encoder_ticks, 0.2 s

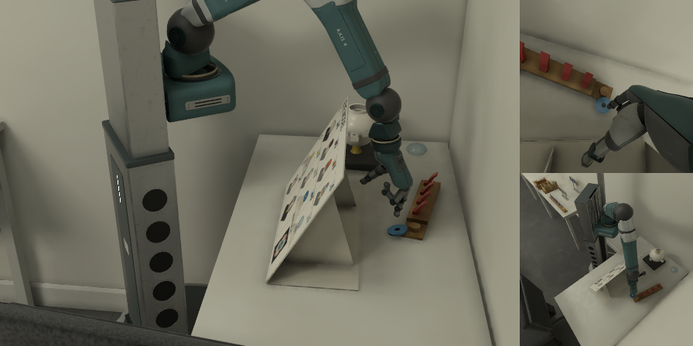R joints 54 50 99 23 12, 370 -397 83, -17 45 -87, 37 -79 -48, 64, tips 15 -8 124, 15 99 126, 6 44 74. Torso joints 679. Base. Camera -426 -1558 887, 34 81 -47, 92 -40 -2
2667,2614,3173,2311,2179,64,15,-8,124,15,99,126,6,44,74,679,0,0,2048

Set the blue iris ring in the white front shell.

2665,2637,3158,2303,2181,64,15,-7,124,15,101,126,6,43,74,679,0,0,2048
